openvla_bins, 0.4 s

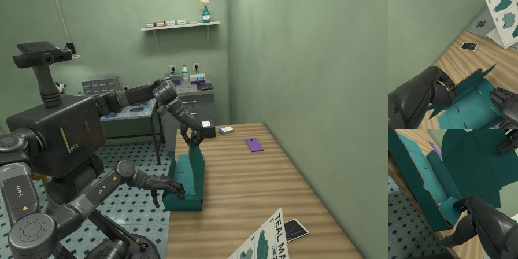R -100 278 896, 34 88 34, 89 -42 18, 91, tips 15 -6 124, 21 99 125, 5 102 125, -13 100 121, -27 96 107. L -12 59 876, -3 89 46, -98 -11 14, 0, tips 15 -44 121, 16 -57 124, 5 -57 124, -13 -54 121, -28 -56 108. Base. Camera 1548, -8 -90 -44

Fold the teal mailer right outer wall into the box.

129 128 128 128 128 129 198 128 128 128 128 128 128 127 126 128 128 127 128 128 128 128 138 122 136 129 137 135 0 128 128 128 128 128 128 128 128 128 128 128 128 128 128 128 128 128 128
